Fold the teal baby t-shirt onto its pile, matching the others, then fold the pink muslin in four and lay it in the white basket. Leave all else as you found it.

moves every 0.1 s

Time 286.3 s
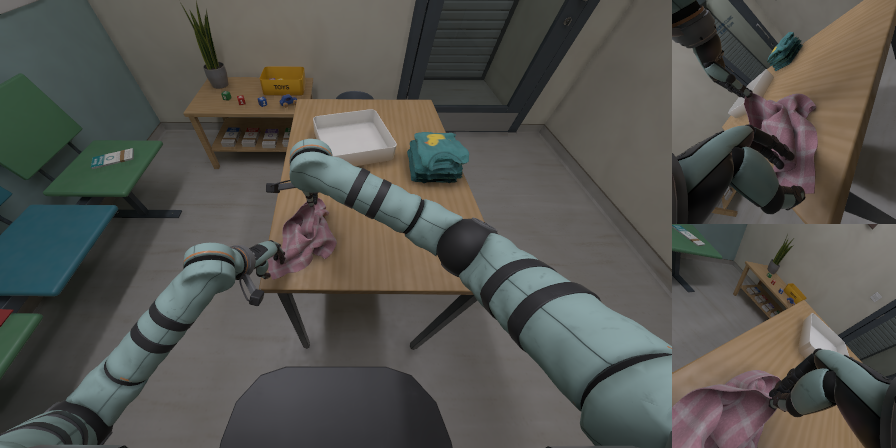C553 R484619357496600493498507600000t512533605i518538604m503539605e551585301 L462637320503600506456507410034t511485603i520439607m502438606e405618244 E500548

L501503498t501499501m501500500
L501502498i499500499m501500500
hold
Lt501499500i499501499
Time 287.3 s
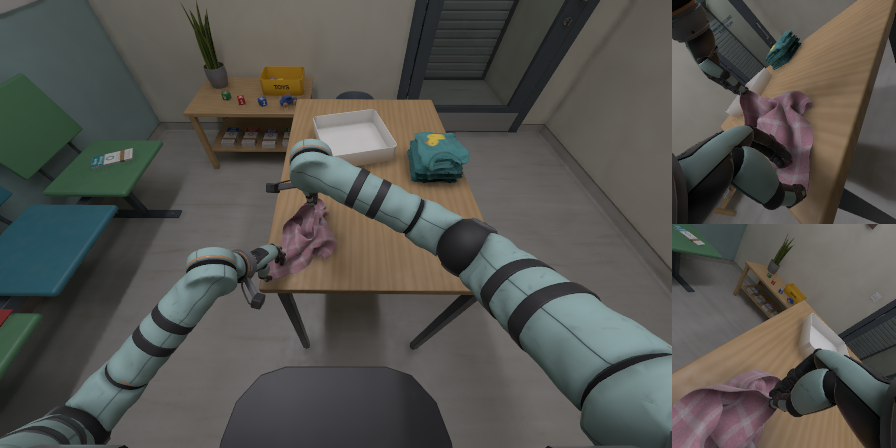C553 R484619357496600493498507600000t512533605i518538604m503539605e551585301 L462640320503600506456507410032t512483604i517439605m503438606e405618243 E500548

L501506499
L501506499
L500505499
hold
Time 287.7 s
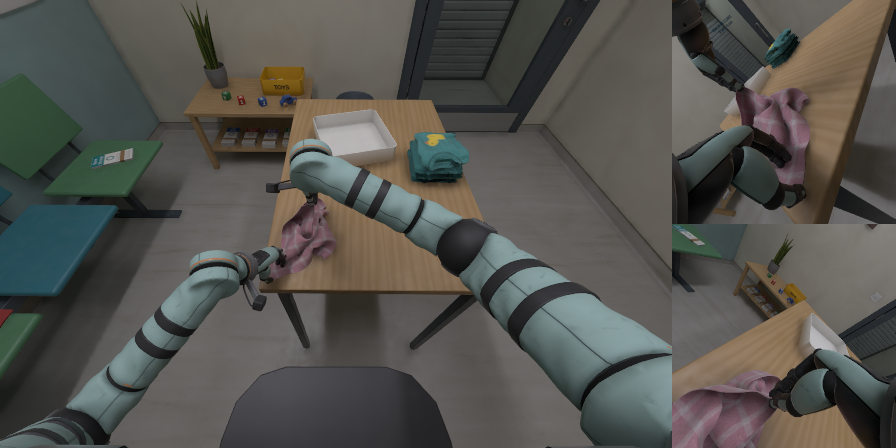C553 R484619357496600493498507600000t512533605i518538604m503539605e551585301 L462643320503600506456507410032t512483604i517439605m503438606e405618242 E500548

L501503499
hold
Lt501501501
L500503499501500500500t501499501i500503500m501504500
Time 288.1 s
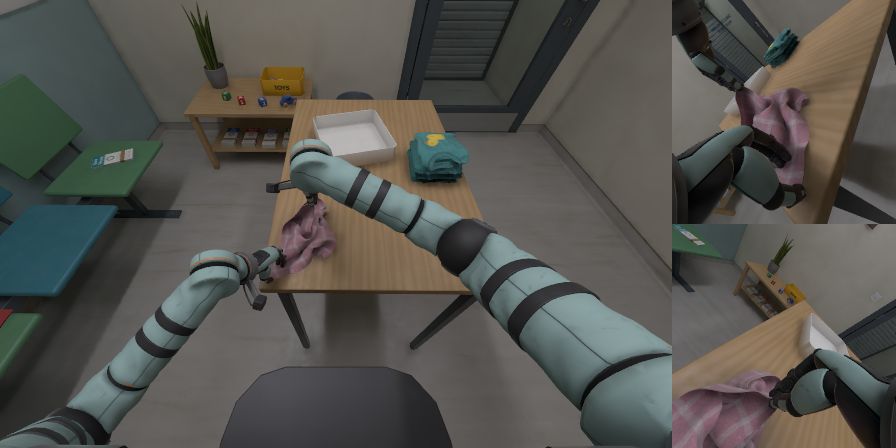C553 R484619358496600493498507600000t512533605i518538604m503539605e551585301 L462643320503600506456506410032t512483604i517439605m503438606e405618243 E500548

Lt501497501i500505500m501506500
Lt501496501i500505500m500506500
Lt501495500i500506500m500506500
Lt501494500i500506500m500506500
